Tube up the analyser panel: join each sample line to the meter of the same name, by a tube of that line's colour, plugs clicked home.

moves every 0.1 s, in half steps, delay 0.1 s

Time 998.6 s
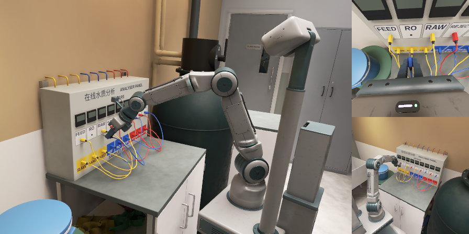C516 R423600509441577523536500593014e539528481

R472508515
R487504505
R496500502
hold
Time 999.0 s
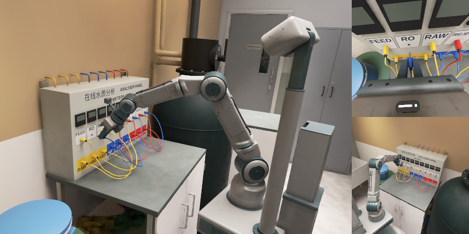C516 R418602511440577524537500593014e536531481

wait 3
R500500500
hold
hold
R486500506
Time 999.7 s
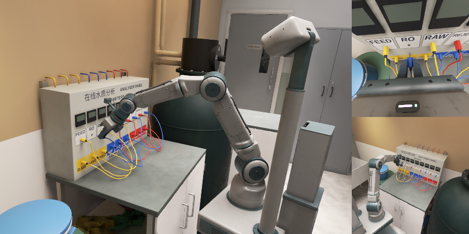C516 R417602512440577524537500593014e535531481

R472500510501502501500
R467502513
R471500511
R472498513
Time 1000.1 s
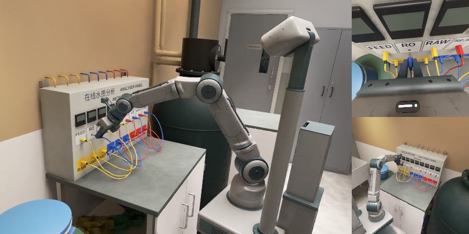C516 R412602513440576525538500593014e530534482

R472500515500500503500
R467500518503500506500
R463500520
R458500522505500507500
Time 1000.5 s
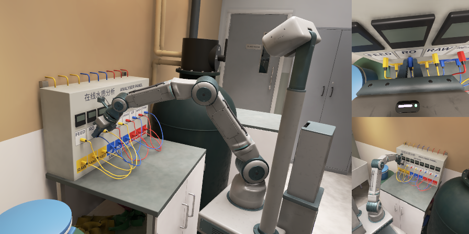C516 R409602515441577525538500592014e526537483

R459502524
R463500523
R466500523
R477500514
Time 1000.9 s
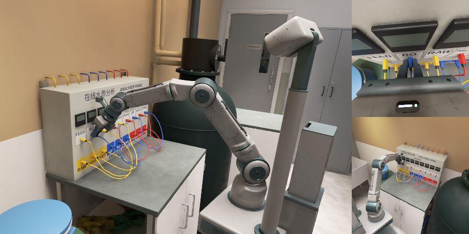C516 R408602515442578524538499593014e525538484

R490500507502500507500
R499500501500502506500
R506500500500502503500
R506500500
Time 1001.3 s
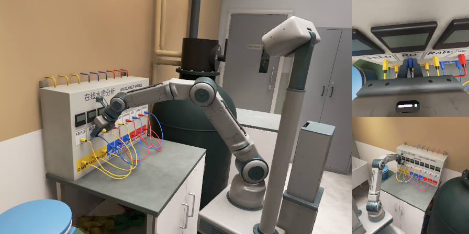C516 R408602515440577524538500593014e527536484

R507500501
R507500501
R506498500
R506498500501500499500
